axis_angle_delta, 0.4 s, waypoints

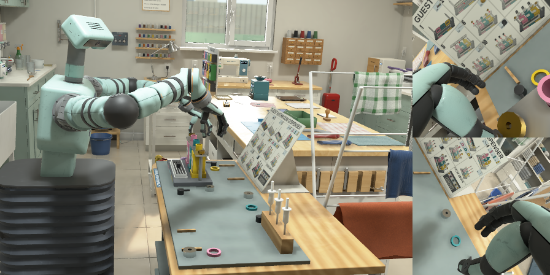R 493 -262 276, 1 0 -100, 94 34 0, 45, tips 13 10 104, 20 68 105, 5 68 105. L 541 260 152, 0 -1 -100, -100 -5 0, 67, tips 10 2 104, 20 -78 105, 5 -78 105. Base. Camera 198 -1735 631, 18 95 -24, 98 -17 5

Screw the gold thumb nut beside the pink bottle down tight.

right position: 0.2 0.0 -0.1; rotation: -0.54 0.54 0.65 0.5; gripper: 4.4; thumb: 0.0 0.0 0.0; index: 0.0 0.0 0.0; middle: 0.1 0.0 0.0
left position: 1.3 -0.7 0.0; rotation: 0.04 -0.01 1.00 8.9; gripper: 6.3; thumb: 0.5 -0.5 0.1; index: 0.0 0.0 0.0; middle: 0.0 0.0 0.1
base: 0.0 0.1 0.0
